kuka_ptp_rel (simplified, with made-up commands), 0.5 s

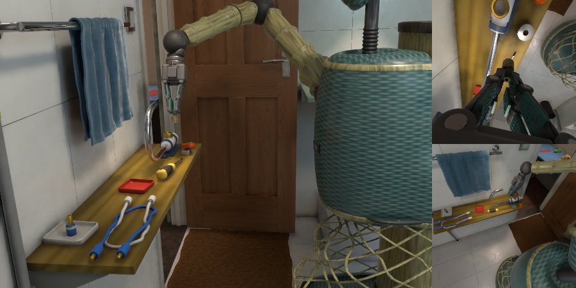R joints 152 47 36 116 -42 -58 -42, 642 -198 185, 7 36 -93, -99 16 -1, 11. Torso joints 405. Base. Camera 573 1246 457, -5 -96 -27, -100 6 -4

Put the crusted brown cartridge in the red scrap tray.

PTP_REL {A1 1.25, A2 -13.07, A3 0.92, A4 2.23, A5 2.54, A6 12.07, A7 20.10}
GRIP(0.0)
